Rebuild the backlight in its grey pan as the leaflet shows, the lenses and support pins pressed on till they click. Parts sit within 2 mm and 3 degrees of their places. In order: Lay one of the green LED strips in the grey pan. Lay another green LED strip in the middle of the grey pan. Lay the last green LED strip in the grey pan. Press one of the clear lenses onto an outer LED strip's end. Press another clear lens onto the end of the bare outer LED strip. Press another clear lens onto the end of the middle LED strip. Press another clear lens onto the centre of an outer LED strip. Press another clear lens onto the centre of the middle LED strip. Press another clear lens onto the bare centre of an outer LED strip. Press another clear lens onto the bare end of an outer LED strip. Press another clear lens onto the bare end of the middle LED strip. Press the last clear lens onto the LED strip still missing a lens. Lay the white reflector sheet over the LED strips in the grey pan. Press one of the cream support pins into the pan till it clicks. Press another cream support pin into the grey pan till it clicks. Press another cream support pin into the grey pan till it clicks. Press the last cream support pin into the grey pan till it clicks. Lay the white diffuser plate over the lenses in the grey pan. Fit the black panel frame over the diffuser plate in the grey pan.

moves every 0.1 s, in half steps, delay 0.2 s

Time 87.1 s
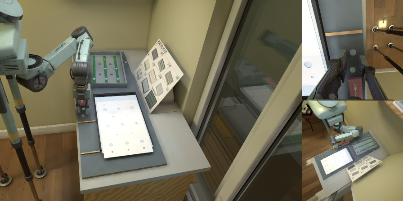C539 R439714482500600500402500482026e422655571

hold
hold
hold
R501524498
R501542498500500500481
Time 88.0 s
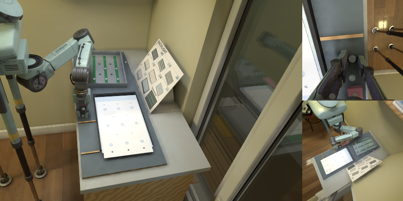C539 R439720482500600500402500482019e424658571

hold
hold
hold
R499496502
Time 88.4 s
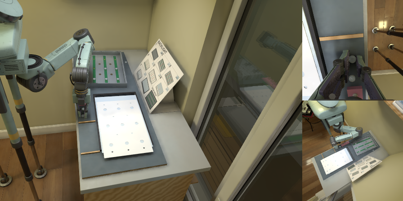C539 R439720482500600500402500482014e424658571

R501476513
R499458527
R496458559e441504539
R496468588e415520559
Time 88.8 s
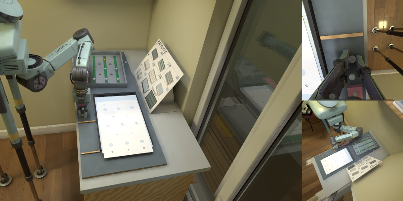C539 R439718483500600500402500482014e423658572

R495478605e403540564
R494486610e397544556
R494492609e388526543
R493494606e382504529
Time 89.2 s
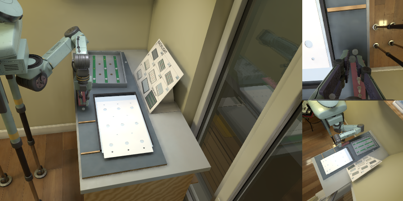C539 R439711499500600499402500482014e406663583

R492494608e372488518
R494494609e385494509
R494494609e397492498
R495494607e408496495
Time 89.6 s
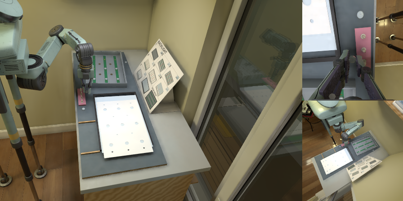C539 R437709523500600499402500482014e380666591

R494492610e413484486
R494492609e429494488
R494494609e440490485
R495494607e449484483
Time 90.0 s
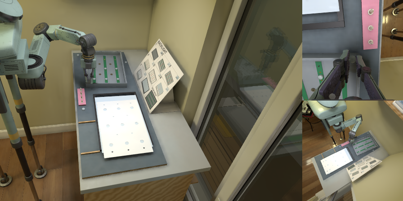C539 R436707546500600499402500482013e359665590

R494494609e464494488
R495494607e476510495
R494498609e481498493
R495504607e484482489
